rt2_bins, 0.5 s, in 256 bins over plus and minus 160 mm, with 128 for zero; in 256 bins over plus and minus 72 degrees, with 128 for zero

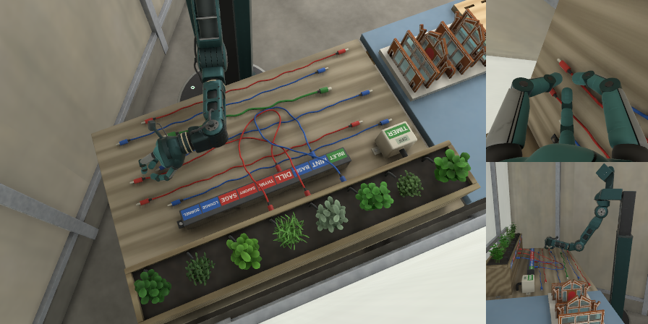R 585 -145 50, 26 -67 -70, -26 65 -72, 19, tips 0 -17 152, 16 9 152, -15 9 153. Base. Camera 938 197 1057, -36 -6 -93, -6 100 -4

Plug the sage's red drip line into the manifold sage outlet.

0 137 108 106 129 127 126 223 128 128 128 128 128 128 128 128 128 128 128 128
